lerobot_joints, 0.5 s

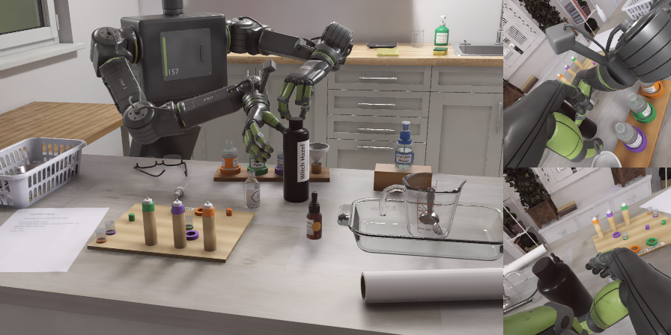R joints 58 5 -62 83 -13 -94 145, 656 -31 122, 83 26 -50, 29 -96 -1, 84, tips 15 -3 124, 21 97 126, 4 97 125, -13 97 122, -28 96 107. L joints 79 29 -63 72 104 -69 -40, 578 60 166, 5 -20 -98, -23 95 -21, 46, tips 15 -16 124, 24 -77 125, 6 -78 125, -10 -41 66, -21 -39 60. Torso joints 420. Base. Camera 1732 -747 512, -81 48 -32, 52 86 -3
{"right_j1.pos": 57.6, "right_j2.pos": 5.3, "right_j3.pos": -61.8, "right_j4.pos": 82.8, "right_j5.pos": -13.5, "right_j6.pos": -94.3, "right_j7.pos": 145.3, "right_grip.pos": 88, "right_thumb_x.pos": 14.9, "right_thumb_y.pos": -2.7, "right_thumb_z.pos": 124.2, "right_index_x.pos": 20.9, "right_index_y.pos": 96.6, "right_index_z.pos": 125.6, "right_middle_x.pos": 4.3, "right_middle_y.pos": 96.6, "right_middle_z.pos": 125.4, "right_ring_x.pos": -12.5, "right_ring_y.pos": 97.5, "right_ring_z.pos": 121.8, "right_little_x.pos": -27.8, "right_little_y.pos": 96.0, "right_little_z.pos": 106.6, "left_j1.pos": 79.2, "left_j2.pos": 29.2, "left_j3.pos": -62.7, "left_j4.pos": 71.9, "left_j5.pos": 103.9, "left_j6.pos": -68.5, "left_j7.pos": -39.9, "left_grip.pos": 48, "left_thumb_x.pos": 15.2, "left_thumb_y.pos": -16.3, "left_thumb_z.pos": 124.2, "left_index_x.pos": 23.6, "left_index_y.pos": -76.7, "left_index_z.pos": 125.3, "left_middle_x.pos": 6.4, "left_middle_y.pos": -77.7, "left_middle_z.pos": 125.3, "left_ring_x.pos": -9.8, "left_ring_y.pos": -40.6, "left_ring_z.pos": 66.1, "left_little_x.pos": -21.4, "left_little_y.pos": -39.2, "left_little_z.pos": 59.7, "t1.pos": 420.4, "forward.pos": 0.0, "left.pos": 0.0, "turn_left.pos": 0.0}

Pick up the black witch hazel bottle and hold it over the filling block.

{"right_j1.pos": 58.8, "right_j2.pos": 0.5, "right_j3.pos": -61.7, "right_j4.pos": 68.9, "right_j5.pos": -14.8, "right_j6.pos": -85.5, "right_j7.pos": 147.7, "right_grip.pos": 88, "right_thumb_x.pos": 14.8, "right_thumb_y.pos": -2.1, "right_thumb_z.pos": 124.5, "right_index_x.pos": 20.8, "right_index_y.pos": 96.6, "right_index_z.pos": 125.7, "right_middle_x.pos": 4.3, "right_middle_y.pos": 96.6, "right_middle_z.pos": 125.4, "right_ring_x.pos": -12.6, "right_ring_y.pos": 97.3, "right_ring_z.pos": 121.8, "right_little_x.pos": -28.1, "right_little_y.pos": 97.6, "right_little_z.pos": 106.3, "left_j1.pos": 79.3, "left_j2.pos": 29.3, "left_j3.pos": -62.7, "left_j4.pos": 72.0, "left_j5.pos": 103.9, "left_j6.pos": -68.5, "left_j7.pos": -39.8, "left_grip.pos": 48, "left_thumb_x.pos": 15.1, "left_thumb_y.pos": -17.0, "left_thumb_z.pos": 124.5, "left_index_x.pos": 23.6, "left_index_y.pos": -76.8, "left_index_z.pos": 125.3, "left_middle_x.pos": 6.5, "left_middle_y.pos": -77.6, "left_middle_z.pos": 125.3, "left_ring_x.pos": -9.9, "left_ring_y.pos": -40.9, "left_ring_z.pos": 66.2, "left_little_x.pos": -21.1, "left_little_y.pos": -38.5, "left_little_z.pos": 59.8, "t1.pos": 420.4, "forward.pos": 0.0, "left.pos": -0.3, "turn_left.pos": 0.0}
